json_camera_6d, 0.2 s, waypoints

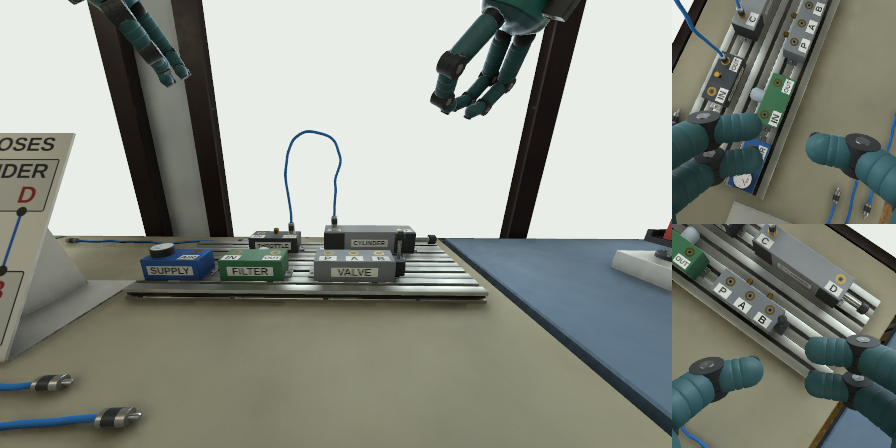R 149 -141 292, -27 70 66, 79 -23 57, 24, tips 0 -21 130, 12 20 131, -12 20 130. L -213 -191 299, 48 78 40, 31 28 -91, 25, tips 0 21 129, 12 -21 130, -12 -20 130. Base. Camera 233, 0 -96 -28
{"right": {"position": [0.149, -0.141, 0.292], "rotation": [-0.547, -0.679, 0.490, 0.791, -0.227, 0.568], "gripper": 0.024, "thumb": [0.000, -0.021, 0.130], "index": [0.012, 0.020, 0.131], "middle": [-0.012, 0.020, 0.130]}, "left": {"position": [-0.213, -0.191, 0.299], "rotation": [0.823, -0.559, 0.103, 0.306, 0.283, -0.909], "gripper": 0.025, "thumb": [0.000, 0.021, 0.129], "index": [0.012, -0.021, 0.130], "middle": [-0.012, -0.020, 0.130]}, "base": [0.000, 0.000, 0.000]}

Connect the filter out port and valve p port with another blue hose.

{"right": {"position": [0.146, -0.140, 0.292], "rotation": [-0.429, -0.693, 0.580, 0.881, -0.179, 0.439], "gripper": 0.024, "thumb": [0.000, -0.021, 0.130], "index": [0.012, 0.020, 0.131], "middle": [-0.012, 0.020, 0.130]}, "left": {"position": [-0.217, -0.200, 0.295], "rotation": [0.840, -0.536, 0.084, 0.272, 0.283, -0.920], "gripper": 0.025, "thumb": [0.000, 0.021, 0.129], "index": [0.012, -0.021, 0.130], "middle": [-0.012, -0.020, 0.130]}, "base": [0.000, 0.000, 0.000]}
